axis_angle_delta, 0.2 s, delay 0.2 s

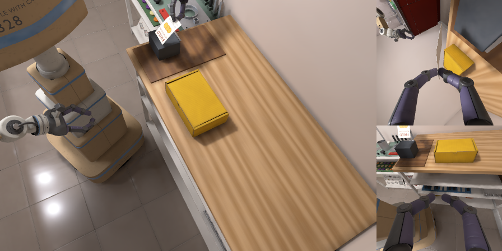R 396 -78 157, 16 79 -60, 95 -28 -12, 12, tips 0 -16 145, 0 12 146. L 326 443 203, 44 -80 -40, 21 53 -82, 0, tips 0 4 146, 0 -8 146. Base. Camera 883 -195 936, -25 37 -90, 76 65 6

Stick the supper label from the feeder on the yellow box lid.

right position: 0.6 -1.2 1.2; rotation: -0.65 0.23 0.73 6.3; gripper: 1.2; thumb: 0.0 0.1 0.1; index: 0.0 0.2 0.1
left position: 2.5 -10.1 0.2; rotation: 0.45 -0.06 0.89 4.5; gripper: 0.0; thumb: 0.0 -0.7 -0.3; index: 0.0 1.2 -0.5
base: 0.0 0.0 0.0
